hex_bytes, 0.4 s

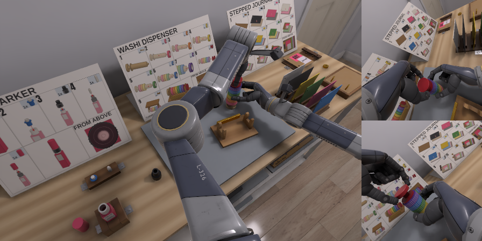R 196 580 602, -95 24 22, 22 0 98, 39, tips 16 15 124, 23 70 125, 6 69 125, -10 43 56, -22 41 51. L 191 504 601, 0 100 0, -29 0 -96, 25, tips 15 -18 125, 15 -73 126, 7 -44 64, -9 -41 57, -21 -41 51. Base. Camera 1507, -3 78 63, 100 3 0

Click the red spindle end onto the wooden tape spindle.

800800800800800800BEC8008008008008008008008008008008008008008008007FD80273380080080093B7FF8728008007728018008018538028078487F780D83D800800800
